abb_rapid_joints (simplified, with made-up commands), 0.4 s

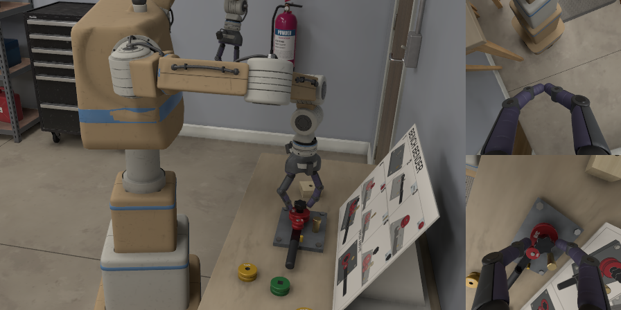R joints 95 27 -112 90 -70 4 139, 427 -236 922, 0 0 -100, 97 25 0, 40, tips 0 -28 146, 0 28 147. L joints -19 122 7 107 -68 38 84, 280 466 1065, -15 -20 -97, -82 58 1, 0, tips 0 8 145, 0 -5 146. Torso joints 571. Base. Camera 165 -1342 1599, 7 90 -43, 100 -7 1
T_ROB_R: MoveAbsJ [95.3,26.5,-112.0,89.6,-69.8,4.0,138.7], v10, fine, tool0;
T_ROB_R: g_MoveTo 40.0;
T_ROB_R: Set_thumb [0.0,-28.4,145.5];
T_ROB_R: Set_index [0.0,28.2,146.8];
T_ROB_L: MoveAbsJ [-18.9,121.9,7.0,107.3,-67.6,38.0,83.9], v10, fine, tool0;
T_ROB_L: g_MoveTo 0.0;
T_ROB_L: Set_thumb [0.0,8.4,145.2];
T_ROB_L: Set_index [0.0,-5.1,145.8];
Set_torso [570.6];
Set_base [0.0,0.0,0.0];

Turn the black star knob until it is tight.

T_ROB_R: MoveAbsJ [99.5,24.8,-120.2,90.4,-62.9,7.8,92.0], v100, fine, tool0;
T_ROB_R: g_MoveTo 40.3;
T_ROB_R: Set_thumb [0.0,-28.6,145.5];
T_ROB_R: Set_index [0.0,28.4,146.7];
T_ROB_L: MoveAbsJ [-19.2,121.8,7.0,107.3,-67.4,37.8,84.0], v10, fine, tool0;
T_ROB_L: Set_thumb [0.0,6.1,144.0];
T_ROB_L: Set_index [0.0,-1.7,144.4];
Set_torso [572.4];
